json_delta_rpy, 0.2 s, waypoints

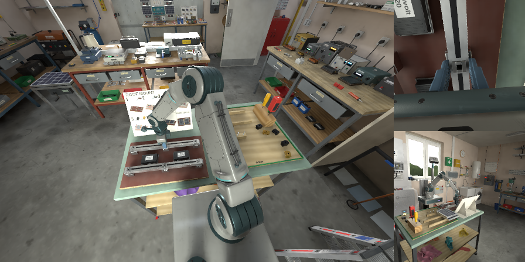R 495 253 67, 0 0 -100, 100 -3 0, 30. Base. Camera 0 137 738, 64 -11 -76, -17 -99 0

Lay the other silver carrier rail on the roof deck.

{"arm": {"position": {"x": 0.1, "y": 0.2, "z": -0.1}, "grip": 0.39}}
